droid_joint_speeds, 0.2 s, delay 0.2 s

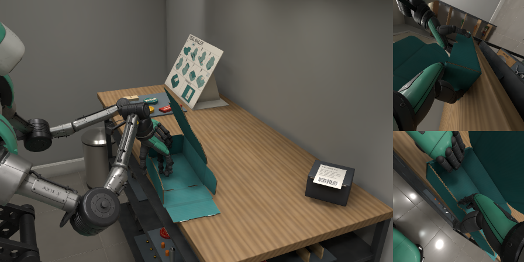R joints 64 16 -50 98 37 -103 41, 519 -10 814, -29 -8 -95, 93 22 -30, 57, tips 15 35 124, 21 103 125, 6 110 123, -13 102 121, -28 102 104. L joints 38 26 -13 89 85 -66 -91, 614 124 804, 54 -36 -76, 7 92 -38, 8, tips 14 -34 124, 20 -56 124, 4 -57 124, -12 -62 122, -27 -68 110. Torso joints 161. Base. Camera 216 -1054 1452, 37 83 -42, 91 -40 1

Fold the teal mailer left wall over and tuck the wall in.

[0.00, 0.00, 0.00, 0.00, 0.00, 0.00, 0.00, 0.51, 0.000, 0.000, 0.000, 0.000, 0.000, 0.000, 0.000, 0.000, 0.000, 0.000, 0.000, 0.000, 0.000, 0.000, 0.000, 0.00, 0.00, 0.01, -0.03, 0.01, -0.01, -0.03, 1.00, 0.005, 0.004, 0.001, 0.000, 0.000, 0.000, 0.000, 0.000, 0.000, 0.000, 0.000, 0.000, -0.005, -0.002, 0.001, 0.000, 0.000, 0.000, 0.00]
